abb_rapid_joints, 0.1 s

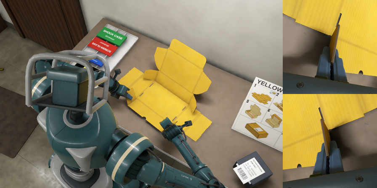R joints 42 61 -78 129 37 -52 -92, 371 -143 44, 39 38 -84, -13 -88 -46, 2. L joints 37 56 -70 127 39 -56 -98, 377 126 42, 37 -39 -84, 9 -89 45, 2. Torso joints 383. Base. Camera -171 -498 1366, 38 37 -84, 65 -76 -4
T_ROB_R: MoveAbsJ [42.4,60.7,-77.8,128.7,37.3,-51.8,-91.8], vmax, fine, tool0;
T_ROB_R: g_MoveTo 2.4;
T_ROB_L: MoveAbsJ [36.8,55.9,-70.2,126.5,39.2,-55.6,-98.3], vmax, fine, tool0;
T_ROB_L: g_MoveTo 2.3;
Set_torso [382.7];
Set_base [0.0,0.0,0.0];

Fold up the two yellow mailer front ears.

T_ROB_R: MoveAbsJ [50.2,58.6,-77.2,119.8,64.7,-54.4,-103.0], vmax, fine, tool0;
T_ROB_R: g_MoveTo 0.5;
T_ROB_L: MoveAbsJ [44.1,53.2,-68.8,118.2,63.0,-60.7,-104.9], vmax, fine, tool0;
T_ROB_L: g_MoveTo 0.3;
Set_base [0.1,0.0,0.0];
